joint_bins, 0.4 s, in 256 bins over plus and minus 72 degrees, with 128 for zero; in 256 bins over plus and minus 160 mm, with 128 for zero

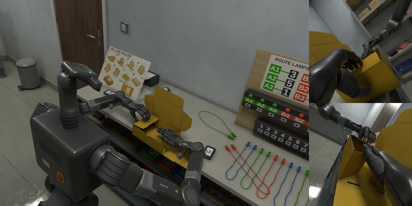R joints 46 40 -44 79 122 -63 -69, 500 -117 857, -3 58 -82, 20 80 56, 28, tips 50 106 74, 27 144 97, 4 154 102, -18 142 101, -40 123 85. L joints 54 32 -45 70 132 -71 -82, 520 76 918, -2 -71 -71, 3 70 -71, 57, tips 15 -11 124, 21 -83 125, 3 -83 125, -13 -84 122, -27 -86 109. Torso joints 262. Base. Camera -365 -675 1805, 67 51 -54, 64 -77 7

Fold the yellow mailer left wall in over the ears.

128 128 128 128 128 128 128 79 128 128 128 128 128 128 128 128 128 128 128 128 128 128 129 137 130 118 135 117 133 140 150 128 129 128 129 128 128 129 127 128 128 128 128 128 128 128 128 128 128 128
